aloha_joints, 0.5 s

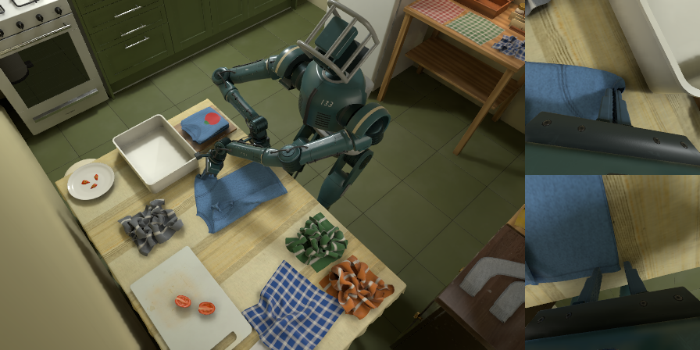R joints 64 45 -92 131 63 -85 91, 289 -124 788, 0 5 -100, -7 -100 -5, 40. L joints 73 -21 -100 43 57 -55 43, 548 -197 777, 46 -20 -87, -53 -84 -9, 4. Torso joints 347. Base. Camera 952 732 2180, -36 -45 -82, -79 61 1
[1.267, -0.362, -1.750, 0.750, 0.999, -0.964, 0.753, 0.03, 1.112, 0.780, -1.598, 2.295, 1.098, -1.479, 1.595, 0.36, 0.347, 0.000, 0.000, 0.000]

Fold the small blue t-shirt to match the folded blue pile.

[1.259, -0.367, -1.750, 0.736, 1.005, -0.957, 0.745, 0.04, 1.097, 0.775, -1.606, 2.274, 1.080, -1.464, 1.585, 0.36, 0.347, 0.000, 0.000, 0.000]
